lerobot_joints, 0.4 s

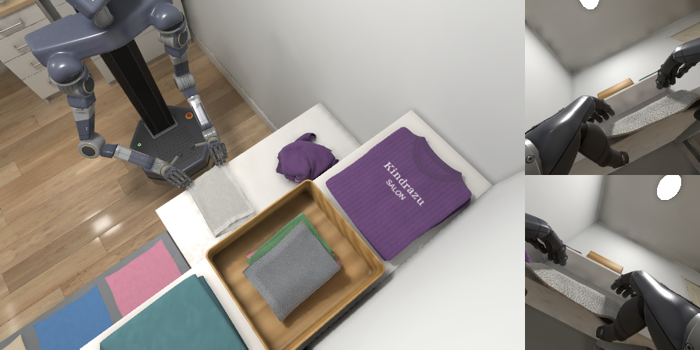R joints 47 27 -103 65 -125 -66 154, 561 -65 -6, 96 26 -8, 8 1 100, 72, tips 15 4 125, 21 92 126, 4 90 126, -13 89 122, -27 91 108. L joints -63 4 56 66 -10 54 7, 560 83 -8, 96 -25 -9, -8 1 -100, 71, tips 15 -3 125, 21 -89 126, 4 -89 125, -13 -89 122, -27 -92 108. Torso joints 430. Base. Camera 1131 -84 1286, -30 21 -93, 58 81 0
{"right_j1.pos": 46.9, "right_j2.pos": 26.7, "right_j3.pos": -102.8, "right_j4.pos": 64.7, "right_j5.pos": -124.9, "right_j6.pos": -66.1, "right_j7.pos": 154.4, "right_grip.pos": 75, "right_thumb_x.pos": 15.2, "right_thumb_y.pos": 4.0, "right_thumb_z.pos": 125.1, "right_index_x.pos": 20.6, "right_index_y.pos": 92.1, "right_index_z.pos": 125.9, "right_middle_x.pos": 3.9, "right_middle_y.pos": 90.3, "right_middle_z.pos": 125.5, "right_ring_x.pos": -12.6, "right_ring_y.pos": 89.5, "right_ring_z.pos": 121.9, "right_little_x.pos": -27.5, "right_little_y.pos": 90.9, "right_little_z.pos": 108.1, "left_j1.pos": -63.0, "left_j2.pos": 4.3, "left_j3.pos": 56.0, "left_j4.pos": 65.7, "left_j5.pos": -10.0, "left_j6.pos": 54.3, "left_j7.pos": 7.4, "left_grip.pos": 74, "left_thumb_x.pos": 15.0, "left_thumb_y.pos": -3.2, "left_thumb_z.pos": 124.8, "left_index_x.pos": 21.0, "left_index_y.pos": -89.2, "left_index_z.pos": 125.7, "left_middle_x.pos": 3.8, "left_middle_y.pos": -88.8, "left_middle_z.pos": 125.4, "left_ring_x.pos": -12.8, "left_ring_y.pos": -89.5, "left_ring_z.pos": 121.6, "left_little_x.pos": -27.1, "left_little_y.pos": -91.7, "left_little_z.pos": 108.3, "t1.pos": 430.4, "forward.pos": 0.0, "left.pos": 0.0, "turn_left.pos": 0.0}

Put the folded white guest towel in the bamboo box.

{"right_j1.pos": 48.0, "right_j2.pos": 26.7, "right_j3.pos": -103.6, "right_j4.pos": 65.9, "right_j5.pos": -124.9, "right_j6.pos": -65.6, "right_j7.pos": 153.8, "right_grip.pos": 62, "right_thumb_x.pos": 15.3, "right_thumb_y.pos": 10.2, "right_thumb_z.pos": 124.6, "right_index_x.pos": 20.5, "right_index_y.pos": 83.0, "right_index_z.pos": 125.8, "right_middle_x.pos": 3.9, "right_middle_y.pos": 82.6, "right_middle_z.pos": 125.5, "right_ring_x.pos": -12.6, "right_ring_y.pos": 83.0, "right_ring_z.pos": 121.9, "right_little_x.pos": -27.4, "right_little_y.pos": 83.0, "right_little_z.pos": 109.1, "left_j1.pos": -63.8, "left_j2.pos": 3.4, "left_j3.pos": 55.7, "left_j4.pos": 67.0, "left_j5.pos": -8.4, "left_j6.pos": 53.5, "left_j7.pos": 6.6, "left_grip.pos": 61, "left_thumb_x.pos": 15.0, "left_thumb_y.pos": -10.9, "left_thumb_z.pos": 124.8, "left_index_x.pos": 21.0, "left_index_y.pos": -83.7, "left_index_z.pos": 125.5, "left_middle_x.pos": 3.8, "left_middle_y.pos": -81.1, "left_middle_z.pos": 125.4, "left_ring_x.pos": -12.7, "left_ring_y.pos": -81.6, "left_ring_z.pos": 121.6, "left_little_x.pos": -27.0, "left_little_y.pos": -83.4, "left_little_z.pos": 109.0, "t1.pos": 430.4, "forward.pos": 0.0, "left.pos": 0.0, "turn_left.pos": 0.0}
